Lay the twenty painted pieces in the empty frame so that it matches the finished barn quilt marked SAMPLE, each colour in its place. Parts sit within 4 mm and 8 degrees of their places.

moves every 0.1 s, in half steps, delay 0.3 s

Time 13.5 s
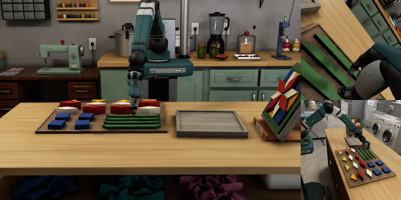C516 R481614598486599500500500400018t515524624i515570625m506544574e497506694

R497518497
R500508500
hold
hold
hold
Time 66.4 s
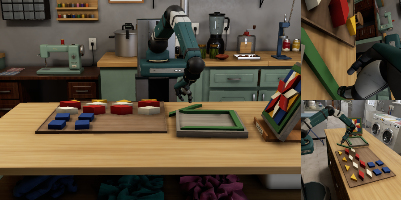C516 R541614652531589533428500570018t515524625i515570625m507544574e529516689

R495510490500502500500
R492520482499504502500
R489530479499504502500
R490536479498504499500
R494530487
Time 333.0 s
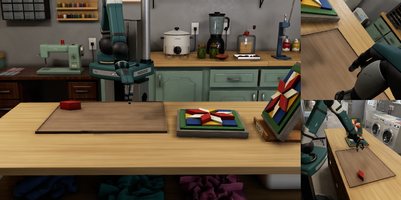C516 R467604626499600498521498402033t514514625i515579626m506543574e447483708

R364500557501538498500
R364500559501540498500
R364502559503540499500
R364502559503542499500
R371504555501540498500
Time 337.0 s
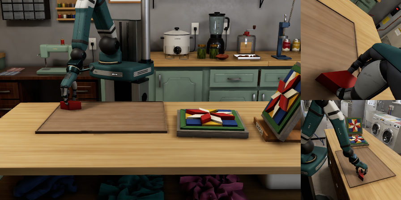C516 R401615651503600498455500411022t515520624i516572625m506543570e424482713

R503474499500498500500
R511456498500496500500
R525442494500492500500
R557438484500484500500
R588448475500474500500
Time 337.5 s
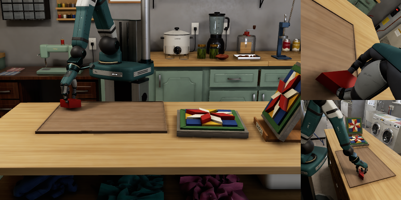C516 R402609651503600498456500410022t515520624i515571625m506543569e427479718

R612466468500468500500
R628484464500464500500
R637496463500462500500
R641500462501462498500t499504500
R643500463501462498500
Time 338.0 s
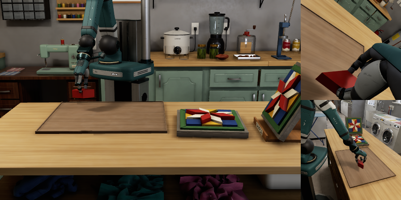C516 R422598646502600499476500403022t515520624i515571625m506543569e434476728

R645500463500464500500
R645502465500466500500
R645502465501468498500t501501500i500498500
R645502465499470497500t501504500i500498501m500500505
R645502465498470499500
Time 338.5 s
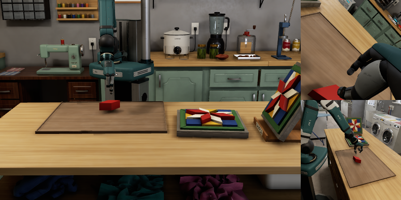C516 R461598635501600501513500401017t514524624i516568625m506543569e444478720

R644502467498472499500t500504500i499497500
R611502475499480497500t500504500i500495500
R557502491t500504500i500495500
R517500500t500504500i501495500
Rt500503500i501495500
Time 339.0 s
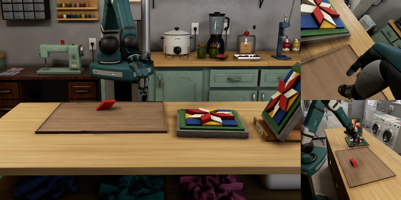C516 R493598627501600501536500407012t515528624i515566625m506543574e454483711

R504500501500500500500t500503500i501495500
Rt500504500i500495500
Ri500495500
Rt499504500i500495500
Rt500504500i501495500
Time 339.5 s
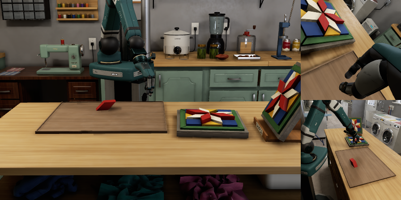C516 R497598626501600501538500407002t515533624i516557626m506543574e456484709

Rt500498500i500499500
R500494500t500485500i499519499
R498488499t500477500i499526499
R492482504i499524499
R485478507503500503500
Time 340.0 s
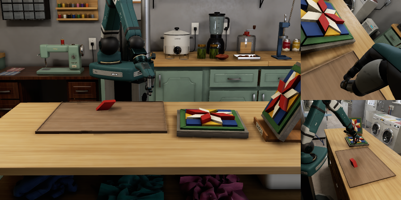C516 R497597626502600501538500407001t515533624i516555627m506543574e456484710

R467482516507502505500
R451488523508504507500
R439496527510504508500
R434498529509504510500
R431500530510504508500
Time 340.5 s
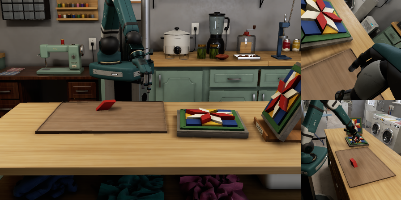C516 R490593630498600504536505407032t515514624i515579626m506543574e453481715

R430500530512504509500
R428500527512506509500
R428500527512506507500
R428500529512506507500
R428500529512508507500
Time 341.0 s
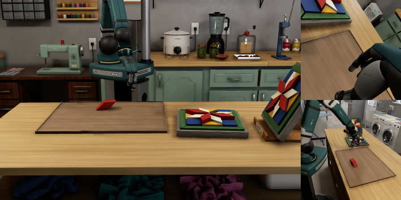C516 R474593637492599513532515407032t515514624i515579626m506543574e448478719

R430500528512508507500
R433500527513508505500
R436500524511508504500
R441502521509506503500
R456500516508504503500
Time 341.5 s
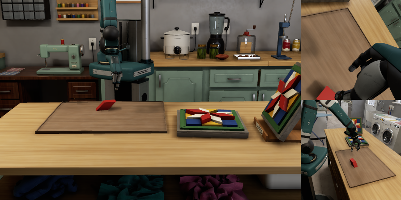C516 R454593646488596526524528407032t515514624i515579626m506543574e442476725

R471500511506504502500
R483500505
hold
hold
hold
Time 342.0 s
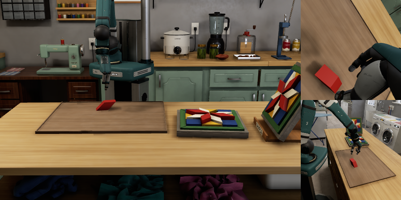C516 R445593650487594532519534408032t515514624i515579626m506543574e440476726

R499514504492500499500
R500532506483500500500
R501552509472498501500
R503566510466498500500
R502554507475500499500
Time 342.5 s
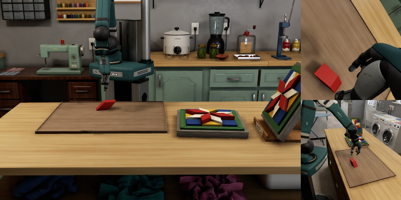C516 R444595650487595528519530406032t515514624i515579626m506543574e440476726

R501534504487500500500
R501516503
hold
R499500502
hold
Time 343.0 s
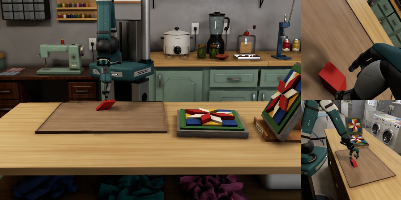C516 R445608651487599509520511403032t515514624i515579626m506543574e440477721

R500500500
R500506500
R500514500
R500524500
R500530500
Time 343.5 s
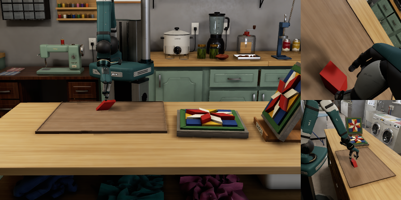C516 R445608651487599508520511403032t515514624i515579626m506543574e440478720

R500526500
R500516500498500499500
R499508502
hold
R500500500
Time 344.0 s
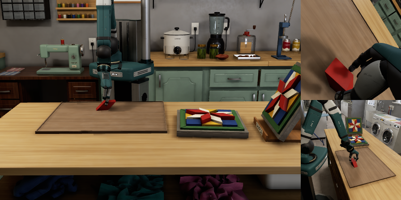C516 R445614651487599509520511403032t515514624i515579626m506543574e441480714

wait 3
Rt500506500i500495500
hold
Rt500506500i500495500
Rt500504500i500494500
Rt500504500i500494500
